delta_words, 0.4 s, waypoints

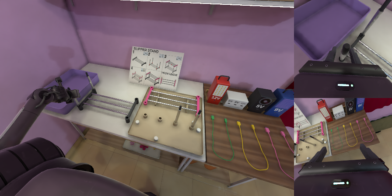R 469 320 87, 20 73 65, 89 15 -44, 110. L -475 545 552, -24 71 66, 94 -1 34, 44. Base. Head 26 45. Camera 664, 0 71 70, 100 0 0

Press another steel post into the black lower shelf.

R right 1 down 1 tipaway 0 L right 6 up 17 near 16 tipaway 0 B500500500
